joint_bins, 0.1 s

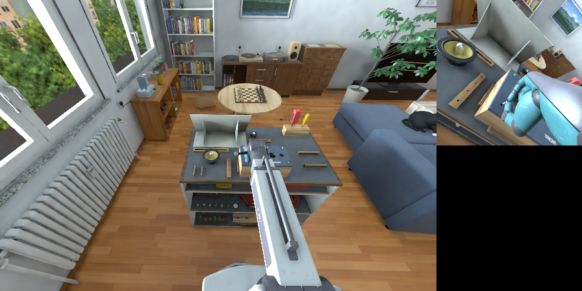R joints -1 87 32 -2 -51 2, 669 22 168, -1 -1 -100, 100 -1 -1, 0, tips 18 38 104, 20 54 103, 7 32 74, -8 29 67, -17 31 59. Torso joints 694. Base. Camera 36 173 879, 73 2 -69, 2 -100 0

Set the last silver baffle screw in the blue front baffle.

128 127 128 128 129 128 0 128 128 128 128 128 128 128 128 128 128 128 128 128 128 128 128 128 128 128
